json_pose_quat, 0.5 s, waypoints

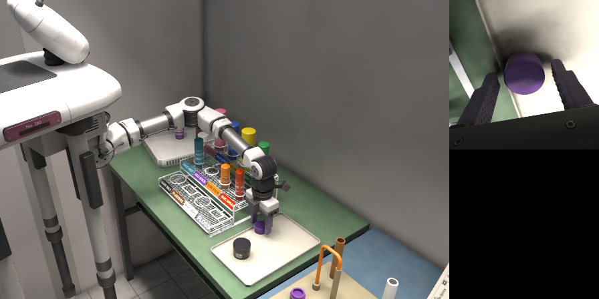R 529 -465 27, 0 -2 -100, -22 -97 2, 60. Base. Camera -381 -1081 958, 66 56 -51, 65 -76 1
{"arm": {"position": [0.529, -0.465, 0.027], "rotation": [0.009, 0.994, -0.112, -0.001], "gripper": 0.060}, "base": [0.000, 0.000, 0.000]}

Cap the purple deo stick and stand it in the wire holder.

{"arm": {"position": [0.529, -0.465, 0.032], "gripper": 0.029}}
